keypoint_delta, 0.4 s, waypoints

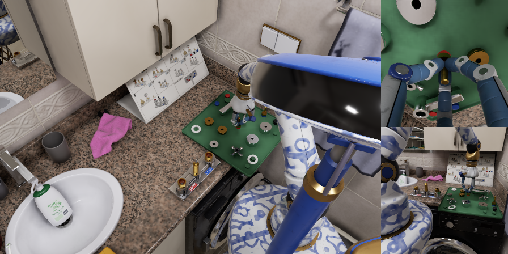R 206 1005 858, 0 100 0, -97 0 23, 2, tips 0 -9 145, 7 5 146, -7 5 146. Base. Camera 1071, 1 77 64, 100 -1 0

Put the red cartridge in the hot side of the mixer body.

R411443393543499500459500503t500530477i463479462m537478461
